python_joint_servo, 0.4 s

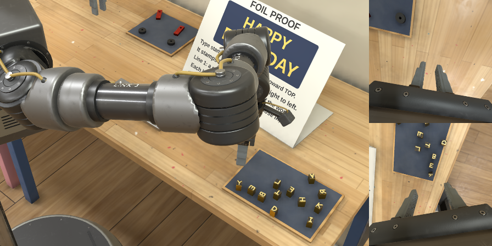R joints 115 49 -121 112 -74 11 6, 481 -370 150, 0 0 -100, -60 -80 0, 60. L joints 113 55 -122 129 -73 3 -86, 403 360 119, 0 0 -100, -91 -41 0, 23. Torso joints 769. Base. Camera -10 -1035 1055, 32 63 -71, 89 -45 1
right.servo_j([2.014, 0.864, -2.112, 1.947, -1.287, 0.190, 0.110])
right.gripper.move(0.060)
left.servo_j([1.980, 0.968, -2.124, 2.254, -1.266, 0.050, -1.495])
left.gripper.move(0.023)
torso.move(0.769)
base.move(0.000, 0.000, 0.000)

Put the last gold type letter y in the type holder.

right.servo_j([1.870, 0.862, -2.130, 1.901, -1.199, 0.079, 0.099])
right.gripper.move(0.023)
left.servo_j([1.979, 0.964, -2.123, 2.250, -1.265, 0.051, -1.494])
